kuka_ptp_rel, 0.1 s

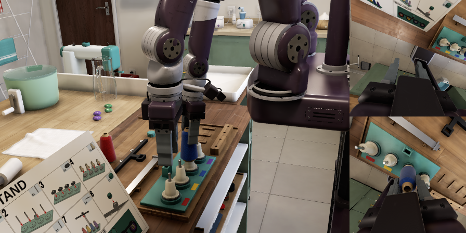R joints -41 27 46 92 2 7 -3, 331 52 144, 8 8 -99, 66 -75 0, 42. L joints 50 7 28 120 1 25 -41, 245 411 281, 1 0 -100, 18 -98 0, 46. Torso joints 904. Base. Camera -40 1059 650, 35 -86 -38, -93 -36 -4

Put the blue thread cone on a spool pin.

R: PTP_REL {A1 0.03, A2 1.30, A3 0.36, A4 -0.94, A5 0.44, A6 -0.71, A7 -0.47}
R: GRIP(32.5)
